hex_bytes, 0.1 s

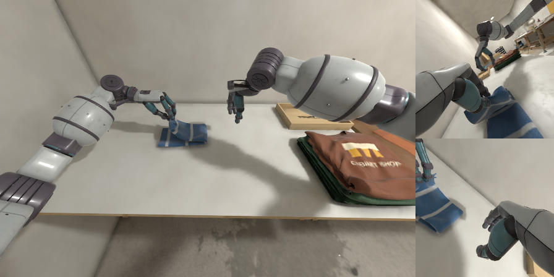R 120 347 544, 0 100 1, -19 -1 98, 52, tips 21 22 153, 29 94 154, 6 94 155. L -175 372 571, 52 85 3, -85 52 -5, 0, tips 22 -45 153, 30 -64 155, 7 -63 155. Base. Head 0 42. Camera 505, 0 67 74, 100 0 0

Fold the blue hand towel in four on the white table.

8008008008008008009048008008008008008008008008007FA7827C17AA7FE806FFF800800800800800800800800800800800800800800
